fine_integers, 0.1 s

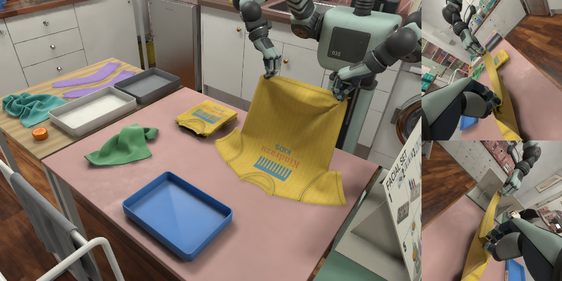R 539 -116 1076, -1 0 -100, 27 96 0, 0, tips 14 36 102, 19 49 105, 4 49 105, -10 44 103. L 539 135 1077, 0 0 -100, -26 96 0, 0, tips 9 -45 99, 18 -41 104, 2 -50 107, -10 -41 102. Base. Camera 1447 357 1534, -63 -50 -59, -62 78 0
53880,-11639,107616,-4233,-31025,-9,15,1423,3631,10222,1904,4904,10516,408,4907,10519,-1044,4385,10279,53857,13531,107654,4163,-31099,-10,0,893,-4500,9917,1849,-4147,10396,222,-4985,10676,-1028,-4060,10203,0,0,0

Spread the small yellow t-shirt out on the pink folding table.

53918,-11582,110063,-4228,-31025,-12,0,1729,6275,8677,1652,2933,9561,418,3823,10008,-1029,4291,10240,53928,13517,110050,4167,-31093,-17,0,1693,-6465,8645,1573,-2616,9557,393,-3563,9935,-1028,-4130,10225,-6,-8,-4
